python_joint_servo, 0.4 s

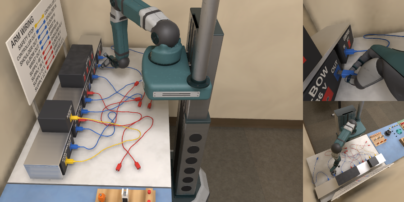R joints 55 79 104 -61 67, 410 -439 832, 77 -14 -62, -22 -97 -6, 2, tips 15 35 124, 16 59 125, 7 45 62. Torso joints 797. Base. Camera 149 1010 1814, -3 -75 -66, -100 3 1
arm.servo_j([0.963, 1.370, 1.816, -1.059, 1.173])
arm.gripper.move(0.002)
arm.move_thumb(0.015, 0.035, 0.124)
arm.move_index(0.016, 0.059, 0.125)
arm.move_middle(0.007, 0.045, 0.062)
torso.move(0.797)
base.move(0.000, 0.000, 0.000)

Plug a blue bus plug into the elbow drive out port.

arm.servo_j([0.956, 1.359, 1.814, -1.044, 1.181])
arm.gripper.move(0.000)
arm.move_thumb(0.020, 0.065, 0.110)
arm.move_index(0.022, 0.028, 0.109)
